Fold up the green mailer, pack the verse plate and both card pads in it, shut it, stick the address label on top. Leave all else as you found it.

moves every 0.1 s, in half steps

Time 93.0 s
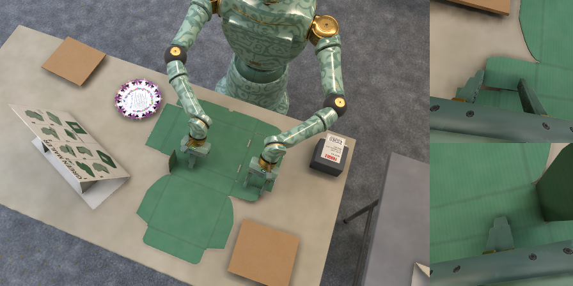C566 R483849382481586453407500538000e470790474 L546847356470582450410493543060e623798424

L504520498
L499514497
L497512501
L488508504
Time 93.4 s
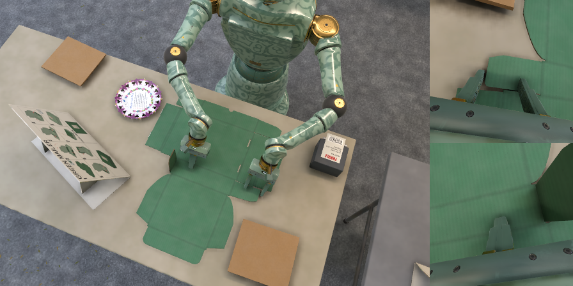C566 R483849382481586453407500538000e470790474 L547849356470581450410493543060e623800424

L481504507
L480484509502502504500
L484458506505506508500
L475436513506512516500e512472496
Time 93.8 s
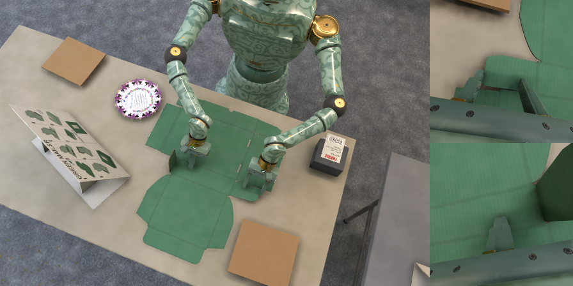C566 R483849382480586453407499538000e470790474 L546845357469581451410492543061e623798424

L463430517508516521500
L443430526510518525500
L426438534512520526500
L417456538510518521500
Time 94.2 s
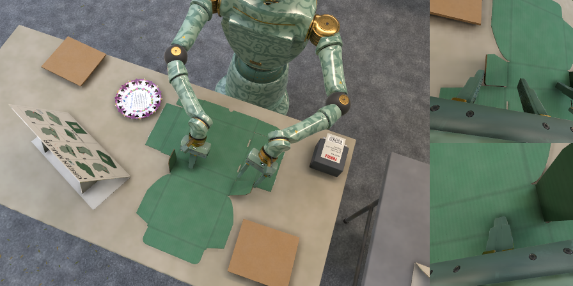C566 R483849382480586453407499538000e470790474 L536831361452578460418476552060e623794423

L420466532508510514484
L419482531
L420504530501502503480
L427530525
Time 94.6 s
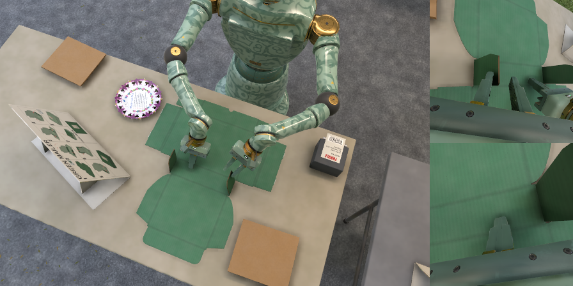C566 R483849382480586453407500538000e470790474 L521826368445576465422469555029e612793423

L438552520500500500496
L450564516
L461566513
L477564507e477524509
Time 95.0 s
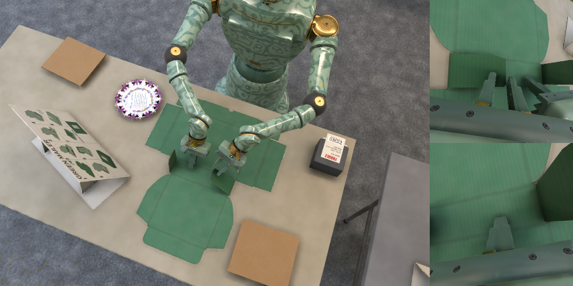C566 R483849382481586453407500538000e470790474 L508836372445576465423469555021e602798425

L487558501e486520508
L497536498
hold
hold
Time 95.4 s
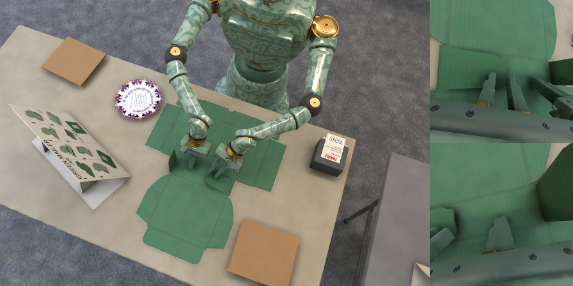C566 R483849382480586453407500538000e470790474 L506845373445575465423469555020e600801426

R502510501 L501494498
R502496501 L501480498
R502470501 L503456499
R502436501 L504438500
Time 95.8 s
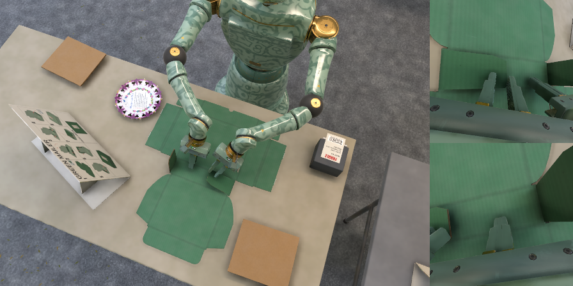C566 R483847381481587454407500538000e469788474 L506841372445576465422469555020e601799425

R501410503 L507422500
R499400502 L508416498
R500394500e502442501 L513418501499506497500
R502394501501504498500e509438501 L521424511499512494500
